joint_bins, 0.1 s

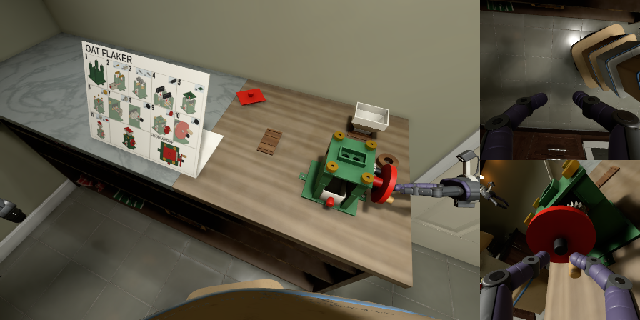R joints 54 69 -96 49 -65 92 127, 295 -429 107, 24 94 -23, 55 -33 -77, 23, tips 0 -20 146, 0 20 146. L joints 147 54 -125 136 -77 31 -128, 271 333 256, 0 0 -100, -41 -91 0, 30, tips 0 24 146, 0 -23 146. Torso joints 590. Base. Camera 89 -11 571, 59 -7 -80, -13 -99 0

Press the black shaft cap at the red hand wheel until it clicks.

121 127 136 125 123 129 122 38 128 131 128 128 125 128 128 128 128 128 128 128 128 60 128 128 128 128 128 128 128 128 128 128
